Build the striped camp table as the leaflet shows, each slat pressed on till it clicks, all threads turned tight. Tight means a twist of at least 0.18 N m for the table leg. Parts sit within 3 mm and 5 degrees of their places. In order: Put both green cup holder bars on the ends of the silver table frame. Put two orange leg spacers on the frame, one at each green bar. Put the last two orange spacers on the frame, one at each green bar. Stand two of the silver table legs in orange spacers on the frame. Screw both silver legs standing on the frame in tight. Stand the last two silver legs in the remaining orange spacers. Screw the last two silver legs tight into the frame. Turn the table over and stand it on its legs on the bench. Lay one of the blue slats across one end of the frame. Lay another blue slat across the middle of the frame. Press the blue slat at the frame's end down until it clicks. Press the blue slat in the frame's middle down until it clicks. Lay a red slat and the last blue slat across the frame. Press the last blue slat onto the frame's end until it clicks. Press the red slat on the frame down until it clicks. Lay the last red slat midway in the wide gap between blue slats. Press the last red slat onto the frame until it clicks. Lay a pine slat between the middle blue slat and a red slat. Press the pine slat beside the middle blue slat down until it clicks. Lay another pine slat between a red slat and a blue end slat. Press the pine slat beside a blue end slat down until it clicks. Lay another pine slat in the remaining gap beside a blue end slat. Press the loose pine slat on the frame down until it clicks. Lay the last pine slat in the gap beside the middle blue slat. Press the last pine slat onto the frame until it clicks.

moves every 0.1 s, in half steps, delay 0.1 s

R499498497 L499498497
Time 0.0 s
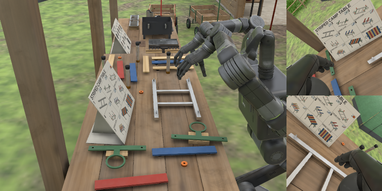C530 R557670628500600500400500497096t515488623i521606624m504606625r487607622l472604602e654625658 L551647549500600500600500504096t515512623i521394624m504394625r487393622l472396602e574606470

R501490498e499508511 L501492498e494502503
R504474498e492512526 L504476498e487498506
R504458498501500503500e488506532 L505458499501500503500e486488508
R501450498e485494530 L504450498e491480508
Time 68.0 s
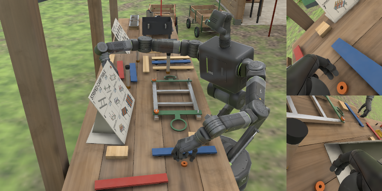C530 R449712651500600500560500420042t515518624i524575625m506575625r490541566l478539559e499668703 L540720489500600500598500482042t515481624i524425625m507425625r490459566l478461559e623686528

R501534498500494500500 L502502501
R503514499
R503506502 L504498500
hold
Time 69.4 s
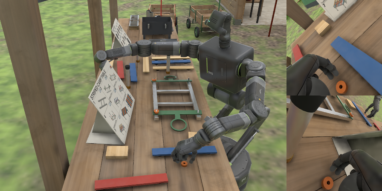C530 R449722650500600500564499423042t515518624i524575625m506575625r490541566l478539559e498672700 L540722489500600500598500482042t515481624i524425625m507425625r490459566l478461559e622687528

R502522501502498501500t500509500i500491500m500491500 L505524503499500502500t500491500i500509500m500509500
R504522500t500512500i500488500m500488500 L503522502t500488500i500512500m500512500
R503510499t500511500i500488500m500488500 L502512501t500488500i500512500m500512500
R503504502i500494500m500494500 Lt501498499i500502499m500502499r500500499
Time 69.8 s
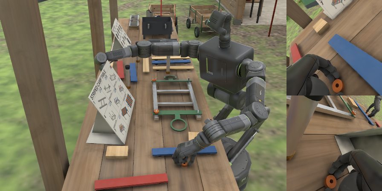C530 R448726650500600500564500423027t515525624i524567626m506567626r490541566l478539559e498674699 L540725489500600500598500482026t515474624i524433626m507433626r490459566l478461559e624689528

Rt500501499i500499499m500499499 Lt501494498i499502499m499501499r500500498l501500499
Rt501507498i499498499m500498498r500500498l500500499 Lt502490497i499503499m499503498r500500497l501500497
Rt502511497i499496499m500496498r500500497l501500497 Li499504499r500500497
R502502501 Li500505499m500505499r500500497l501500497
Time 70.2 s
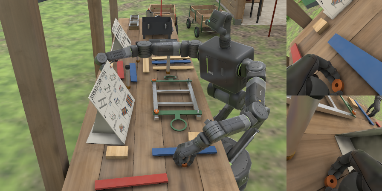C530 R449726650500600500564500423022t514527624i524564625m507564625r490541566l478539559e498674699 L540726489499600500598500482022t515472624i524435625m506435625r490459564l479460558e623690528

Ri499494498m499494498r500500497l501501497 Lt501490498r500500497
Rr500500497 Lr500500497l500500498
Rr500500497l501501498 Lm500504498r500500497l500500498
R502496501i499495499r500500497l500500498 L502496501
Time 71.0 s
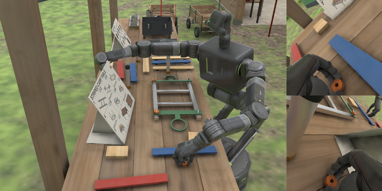C530 R449724650500600501565500424021t515528624i524563626m506563625r490541559l479540553e498673701 L540723489500600500599500483021t515471624i524436626m506435625r490459558l479460552e624689528

R573446505499474497500t500510497r499501498l500501499e508478551 L528436520500486500500t501492498e540484486
R594454494499478497500e513482558 L540464530500484500500t500494499i499504499m500503499r499499499
R602466482501488498500e514490556 L550494538500484500500
R594480478500508500500r500501499l500501499e517496558 L556518543500484500500t501492498m500504499
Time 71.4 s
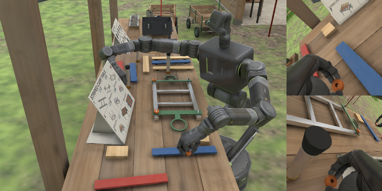C530 R463713650501600500576500435020t515528624i524563626m506563625r490542557l479541552e500668712 L545711493500600499600500493021t515471624i524436626m506435625r490458557l478459551e633686525

R576494479499524502500 L556530543502484501500t501490498r500499500
R551498488500526500500 L543524534502488501500t501490497i499505498
R530500496498520499500 L528516523500492500500r500499499
R512500500 L512506511m500505498
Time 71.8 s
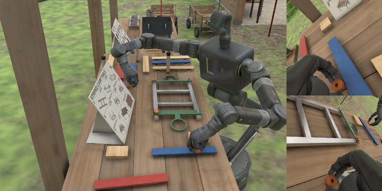C530 R479711647500600501568501427020t515528624i524563626m506563625r490543556l478542551e504668724 L556716502500600499600501504021t515471624i524436625m506435625r490457557l478459551e651691524

R504500500498504499500 Lt501494499i499503500m500503499
Lr500500501
Li499504499
hold
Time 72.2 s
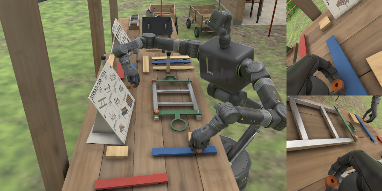C530 R480711646500600500564500423020t515528624i524563626m506563625r490543556l478542551e505668726 L558717503500600499600500506021t515472624i524435626m507435625r490457556l478459551e653691525

hold
R499500502
R496500502 L502498501
R499500502502500501500
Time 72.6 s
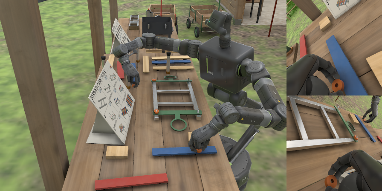C530 R480711646500600500564500423020t515528624i524563626m506563625r490543556l478542551e505668726 L558717503500600499600500506021t515472624i523436625m507435625r490457557l478459551e653691525

hold
hold
hold
R502494501 L502494501
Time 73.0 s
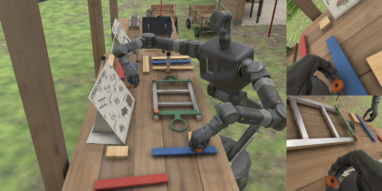C530 R480711647500600501564501423020t515528624i524563626m506563625r490543556l478542551e505668726 L558717503500600499600500506021t515472624i523436625m507435625r490457557l478459551e653691525

R502482501e501502498 L502484501e495496504
R503470502499500502500e503500495 L503468502e492486509
R503460502e506490494 L503458502499500502500e493474512
R503452502e506482490 L503452502e490468513
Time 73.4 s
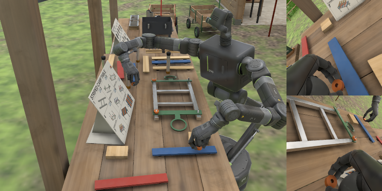C530 R480707647499600500564501423020t515528624i524563626m506563625r490543556l478542551e505668725 L558712503499600499600501506021t515472624i523436625m507435625r490457557l478459551e652690525

R502446501e505478487 L502446501e488462514
R502450501500500500500e505474487 L500448500e489458512
R500456500e506472490 L500456500e491460511
R502458501e506470490 L502458501t500493498i500503499l501500501e493462512
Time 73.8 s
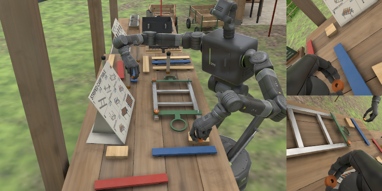C530 R480696647499600500564500423020t515528624i524563626m506563625r490543556l478542551e507664723 L558702503499600499600501506021t515472624i523436625m507435625r490457557l478459551e650681528

R502458501e506468490 L502458501e494460510
R502458501t499510498i499494498m500495499e506470490 L502458501e494460510
R503456499e504470489 L502458501e494460510
R503458499e506468490 L502460501e494460510
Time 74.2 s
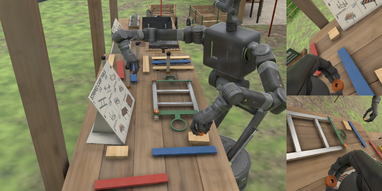C530 R480687647499600500564500423020t514528624i524563625m506564626r490543556l478542551e508657722 L558693503499600499600501505021t514472624i524436625m507435625r490457557l479459552e649673530

R502458501e506468490 L502458501e492460509
R500458500e504470489 L502458501e492460509
R500460500t502511498m500495498e504470489 L502460501e493460508
R502460501e504470489 L500460500e492462509
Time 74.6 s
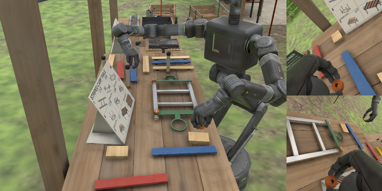C530 R480678647499600500564500423020t513528624i524562625m506564626r490543556l478542551e509650720 L558684503499600499600501506021t514472624i524436625m507435625r490457557l479459552e648664533

R502458501e504470489 L500458500e491460508
R502460501e505472487 L502458501500500500500e493460508
R502460501e503472486 L502460501e492462509
R502464501e505474487 L502466501e492466509
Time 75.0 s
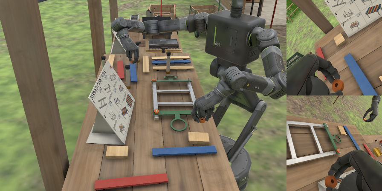C530 R480669647499600500564500423020t513528625i524562625m506563626r490543556l478542551e511644717 L558675503499600499600501506021t514472624i524436625m507435625r490457557l479459552e647655535

R503474499501500498500e505482487 L502476501e493474508
R502486501e502498488 L502486501501500498500e493488505
Re501508491 Le494500503
R502498501 L502496501
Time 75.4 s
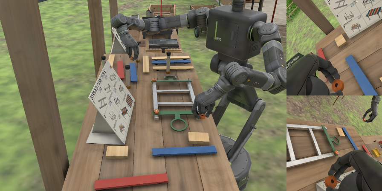C530 R480665647500600500564500423020t513528625i524562625m506563626r490543556l478542551e512640715 L558672503500600500600500506021t514472624i524436625m507435625r490457557l479459552e646650536

Rt503510498
hold
hold
Rt501511497i499495499m500495498 B500499497
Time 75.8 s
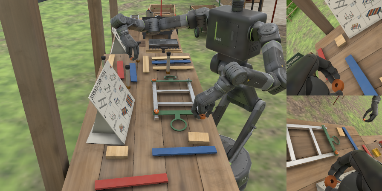C530 R480665646500600500564500423021t515527625i524563625m506563626r490543556l478542551e512641715 L558671503500600500600500506021t514472624i524436625m507435625r490457557l479459552e645650536

B498498488
B496496476
B495494464
B493492453
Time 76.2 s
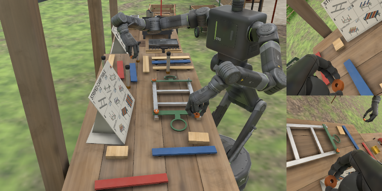C530 R480665655500600501560501420020t515528624i523563626m506563626r490543556l478542551e514641720 L550672508500600500600500501021t514472624i524436625m507435625r490457557l479459552e641650537

B491491443
B490490435
B490489430
B489488427
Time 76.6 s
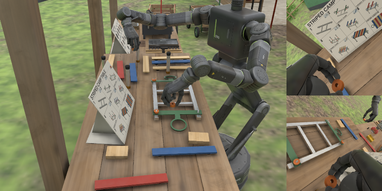C530 R482665688500600500545500411020t515528624i523563626m506563626r490543556l478542551e527641744 L525671530500600500598500482021t514472624i524436625m507435625r490457557l479459552e621650541

B489487424
B489488426
B489489428
B490490435
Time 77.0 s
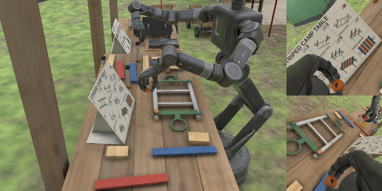C530 R494665728500600500523500403020t515528624i523563626m506563626r490543556l478542551e549641772 L499671565500600500592500460021t514472624i524436625m507435625r490457557l479459552e595650553

B491490442
B493491449
B495494461
B496496472
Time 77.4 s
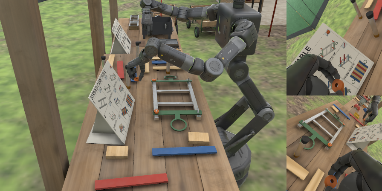C530 R508665755500600500506500400020t515528624i523563626m506563626r490543556l478542551e572641790 L486671593500600499584500445021t514472624i524436625m507435625r490457557l479459552e577650567

B497497485
Rt500510498
hold
hold
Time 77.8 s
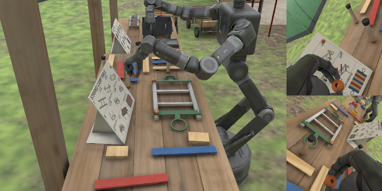C530 R512665761500600500502500400021t515527624i523563626m506563626r490543556l478542551e580641794 L483671600500600499582500442021t514472624i524436625m507435625r490457557l479459552e573650571

hold
hold
hold
R510498483500498500500 L513488501502500501500
R520500461500496500500 L528480500503500502500
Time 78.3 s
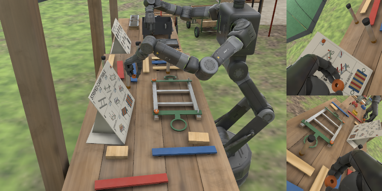C530 R512665760500600500502500400021t514527625i523563626m506563626r490543556l478542551e579641794 L483671600500600500582500442021t514472624i524436625m507435625r490457557l479459552e573650571

R536504426502492501500 L552482498506502501500
R551512398503488499500 L575496494510504503500
R565520383501486498500 L592516488511506504500t502493498m500504498
R573526381500488500500 L604534483511508504500t502492498i499504499m500505498
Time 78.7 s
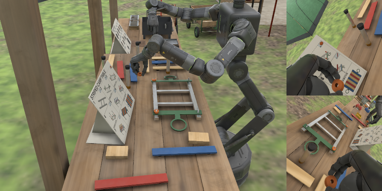C530 R519667746500600502508502400021t514527625i523563626m506563626r490543556l478542551e580645794 L493669600498600504581504441021t514472624i524436625m507435625r490457557l479459552e581653564

R577534385500488500500e501528489 L613546480510510503500t502491498r500500499l500500499
R577538394501486498500 L615552476508512502500t501490498i499505499
R569536412498488499500 L602550478506512501500t500490498
R559532425498490499500 L590544480503510502500r500500499e602450455
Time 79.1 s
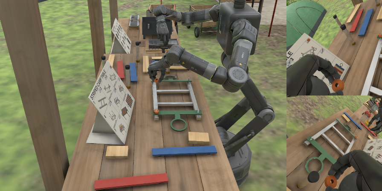C530 R535674721500600503518503402021t514527625i523563626m506563626r490543556l478542551e580651791 L516678595495599511576511436021t515471624i524436625m507436625r490457557l478459551e606655551

R550528441498492499500 L577538482502510501500e585434461
R546526448498494499500 L569536484500510500500t501492498i499504499e569438473
R542528455500494500500 L563534487498508499500t501494499i499503500m500503499e559480490
R547532451500492500500 L571538485498508499500e567538511
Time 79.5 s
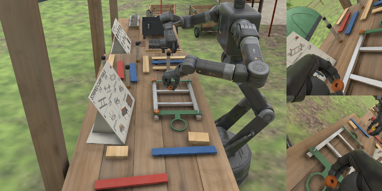C530 R546681707501600502524502403021t514527625i523563626m506563626r490543556l478542551e580657787 L534687591495599513571513431021t515472624i524436625m507436625r490457556l478459551e625644543

R557542436497490501500 L589550477497510498500i500503499r500500501l500500501e586570526
R566552425497490501500 L601556468490508497500t500492498i500504499
R572564419497492501500 L608560468487506495500t500491498m499504499
R567576419497494501500 L601560473487506495500t500490497i499505498r500500499l500500499
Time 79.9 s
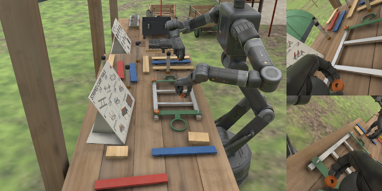C530 R558690693500600502530502405021t514527625i523563626m506563626r490543556l478542551e579664781 L551697586496599510567510426021t515472624i524436626m507436625r490457557l478459552e643654547

R554582430497496501500 L580554481487506495500m500505498
R536572449 L553544489490504494500t501489498i499506499m500506498
R517548475 L525526496493502496500t501491498i499505499
R502526492 L507512500t501492498i499504499m500504498
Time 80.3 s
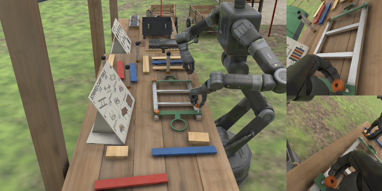C530 R570707677500600501534501406021t514527625i523563626m506563626r490543556l478542551e581675771 L570709581499600501564502423021t514471624i524436625m507436625r490457556l478459551e659659555

R499514497 L501504503t501492498m500504499r500500501l501500501
L499502502
hold
hold
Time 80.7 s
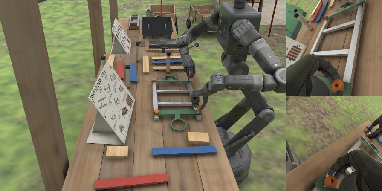C530 R571711676500600501534501406021t514527625i523563626m506563626r490543556l478542551e582677770 L571711581499600500564500423021t514472624i523436625m507436625r490457557l478459551e660659555

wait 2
R498500503
R496500502 L495498504
R496500502
hold
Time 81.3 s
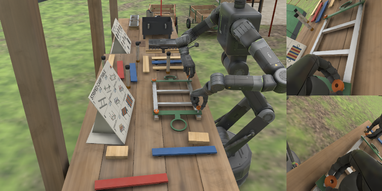C530 R571711676500600501534501406021t514527625i523563626m506563626r490543556l478542551e582677770 L570711581499600500564500423021t514472624i523436625m507436626r490457557l478459552e660659555

hold
hold
R498502503498500499500 L497500501
R496504502 L496502502
R496506502 L496504502
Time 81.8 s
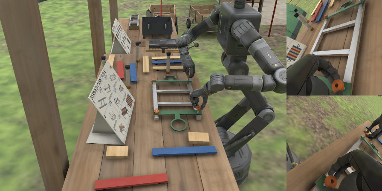C530 R571711676500600500534500406021t514527625i523563626m506563626r490543556l478542551e582677770 L570711581499600500564500423021t514472624i523436625m507436626r490457557l478459552e660659555

R499506502 L497508501499500497500
R499508502 L499510502
R499510502 L499508502500500500500
R499510502 L499508502
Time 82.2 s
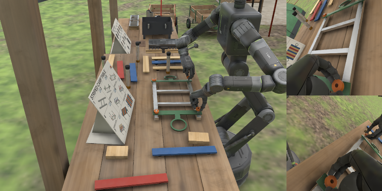C530 R570713676500600500534500406021t514527625i523563626m506563626r490543556l478542551e583677770 L570713581501600500564499423021t514472624i523436625m507436626r490457557l478459552e659659554

R499508502 L499508502
R499508502 L499508502
R499508502 L499508502
R499508502 L499508502
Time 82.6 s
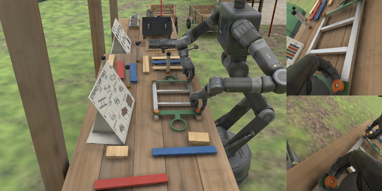C530 R571715676500600500534500406021t514527625i523563626m506563626r490543556l478542551e583678770 L570715581500600500564500423021t514472624i523436625m507436626r490457557l478459552e659660555

R499508502 L499508502
R499510502 L499508502
R499510502 L499508502
hold
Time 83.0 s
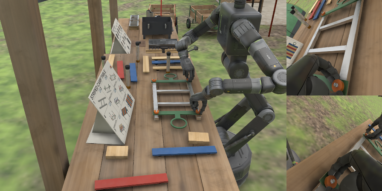C530 R571717676500600500534500406021t514527625i523563626m506563626r490543556l478542551e584679770 L570717581500600500564500423021t514472624i523436625m507436626r490457557l478459552e659661555

L499502502
hold
Lt501491498i500504499m500505498
Rt501509498i500496499m500496498 Lt501492498i500503499m500504498
R497498501t500503499i500499499m500499499 L499498502t500497500i500501500m500501500
R499496502t500499500i500501500m500501500 L499496502t500501500i500499500m500499500
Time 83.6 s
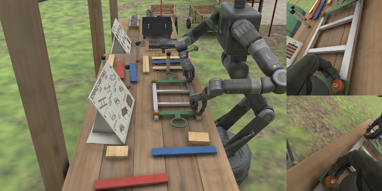C530 R571717676500600500534500406021t514527625i524563626m506563625r490543556l478542551e584679770 L570718581500600500564500423021t515472624i524436625m507436625r490457557l478459552e659661555

R499496502t500499500m500501500 L499496502t500501500i499499500m500499500
R498496503t500498500i500502500m500502500 L499494502t500502500i499498500m500498500
R498486503t500498500i500503500m500502500 L499484502t500502500i500497500m500498500
R498472503t500495500i500506500m500506500r500500501l500500501 L495472504t500505500i500495500m500495500r500500501l500500501
